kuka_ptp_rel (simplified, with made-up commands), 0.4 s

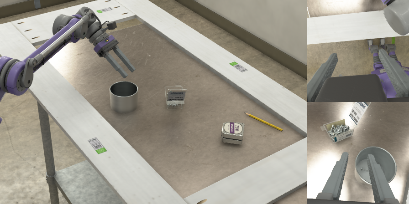R joints -33 56 83 -55 93 -79, 636 31 114, 31 -72 -62, -92 -40 0, 36. L joints 13 9 52 2 82 -14, 409 270 348, 0 0 -100, 0 -100 0, 80. Torso joints 286. Camera -163 -1271 1068, 47 67 -58, 83 -56 2

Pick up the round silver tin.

R: PTP_REL {A1 1.09, A2 -0.36, A3 5.19, A4 -0.03, A5 -0.89, A6 -0.62}
